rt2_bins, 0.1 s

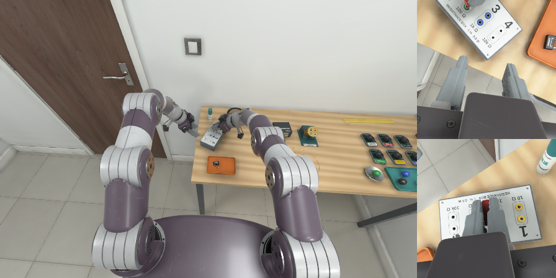R 657 16 103, 29 64 -71, 91 -41 0, 9. L 598 113 136, 15 -48 -86, -97 -26 -2, 46. Camera 19 5 850, 60 4 -80, 7 -100 0

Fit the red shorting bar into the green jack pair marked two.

0 129 127 128 128 128 128 255 128 128 128 128 128 128 130
